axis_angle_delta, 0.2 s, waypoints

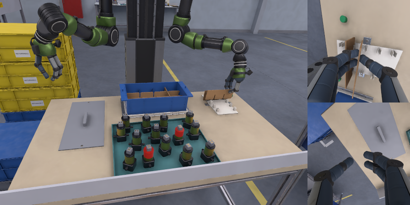R 343 -460 222, 0 0 -100, 45 89 0, 21, tips 0 -20 146, 12 18 146, -12 18 146. L 295 422 85, -24 0 -97, 97 1 -24, 0, tips 0 8 144, 12 -6 146, -12 -7 146. Base. Camera 1145 -202 561, -83 19 -52, 19 98 5

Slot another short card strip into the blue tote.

right position: 0.0 0.0 0.0; gripper: 2.2; thumb: 0.0 -0.1 -0.1; index: 0.0 0.0 0.1; middle: 0.0 0.0 0.1
left position: 0.3 -0.5 4.4; rotation: 0.09 -0.88 -0.47 2.7; thumb: 0.0 -1.1 -0.6; index: 0.0 1.0 -0.4; middle: 0.0 0.8 -0.3
base: 0.0 0.0 0.0
